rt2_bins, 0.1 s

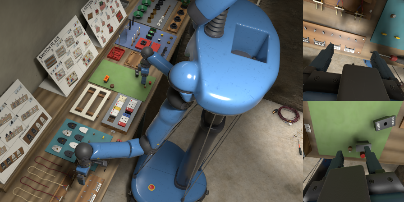R 337 -278 80, -1 1 -100, 22 -97 -1, 53. L 405 456 127, 0 0 -100, 0 -100 0, 94. Base. Camera 84 985 1508, 9 -61 -79, -95 -28 11

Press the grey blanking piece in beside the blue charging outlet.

0 128 123 124 128 127 122 110 128 128 128 128 128 128 0 128 128 128
